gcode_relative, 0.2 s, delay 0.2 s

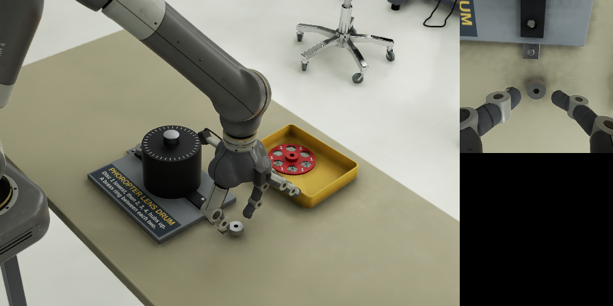R 392 -347 46, 0 0 -100, 99 -11 0, 39, tips 0 -32 176, 30 124 157, 0 30 178, -30 125 157. Camera -417 -1040 1043, 59 52 -62, 68 -73 3

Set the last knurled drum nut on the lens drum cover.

G91 G1 X0.2 Y0.5 Z-3.8 A0.0 B0.0 C0.0 S38.8
